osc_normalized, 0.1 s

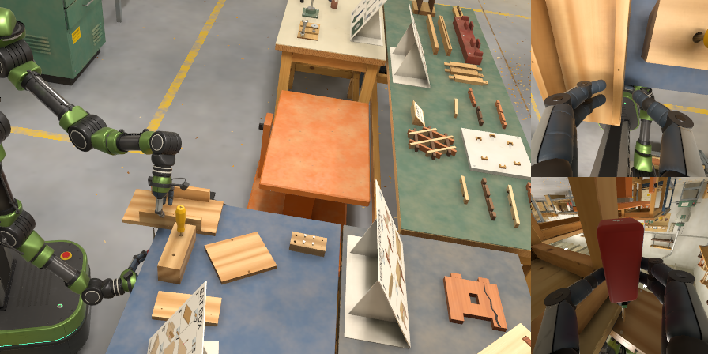R 535 -223 594, 74 66 15, -66 75 -3, 35, tips 0 -24 143, 12 28 147, -12 28 147. L 577 -252 879, 5 10 -99, -32 -94 -11, 36, tips 0 27 145, 12 -27 146, -12 -26 146. Base. Camera 554 -1557 2108, 20 74 -64, 98 -18 9

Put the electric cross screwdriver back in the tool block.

[-0.024, -0.046, 0.004, -0.075, -0.033, -0.002, 0.68, 0.000, 0.000, 0.000, 0.000, 0.000, 0.000, 0.000, 0.000, 0.000, 0.054, 0.051, 0.050, -0.040, 0.007, 0.028, 0.42, 0.000, 0.000, 0.000, 0.000, 0.000, 0.000, 0.000, 0.000, 0.000, 0.000, 0.000, 0.000]
